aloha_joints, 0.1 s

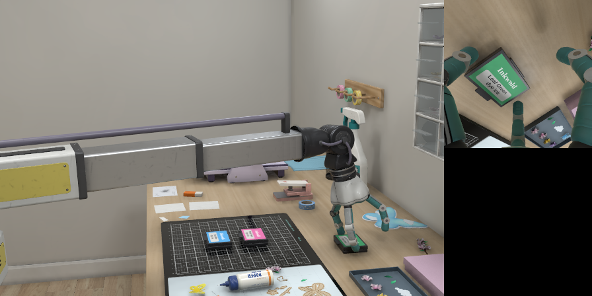R joints 76 222 222 -7 -77 77, 245 -922 31, -6 -25 -97, -88 -45 17, 109, tips 0 -64 147, 54 31 147, -53 31 147. Torso joints 539. Camera -968 -439 548, 97 -12 -22, -13 -99 -3
[1.331, 0.222, 0.222, -0.122, -1.335, 1.337, 0.77, 0.000, -0.064, 0.147, 0.054, 0.031, 0.147, -0.053, 0.031, 0.147, 0.539]

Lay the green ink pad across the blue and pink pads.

[1.337, 0.239, 0.239, -0.097, -1.469, 1.325, 0.79, 0.000, -0.063, 0.147, 0.055, 0.032, 0.147, -0.055, 0.032, 0.147, 0.539]
